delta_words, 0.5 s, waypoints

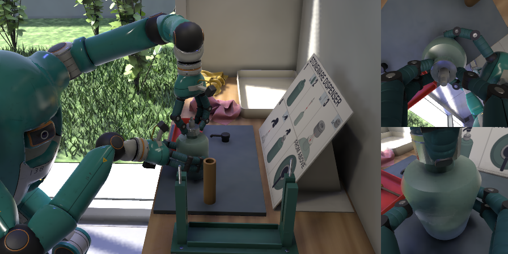R -9 583 984, 81 38 45, 49 0 -87, 78, tips 0 -50 145, 12 45 146, -12 46 147. L -8 498 989, 1 100 -1, -75 0 -66, 29, tips 0 24 145, 12 -23 147, -12 -21 146. Base. Camera 651, -1 45 89, 100 2 0

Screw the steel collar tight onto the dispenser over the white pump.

R right 1 down 3 near 1 ccw 1 close 14t500531496i500476497m500476497 L down 2 away 1 tipaway 1 cw 58 tipright 1 close 15t500475490i500522493m500517494 B500500500
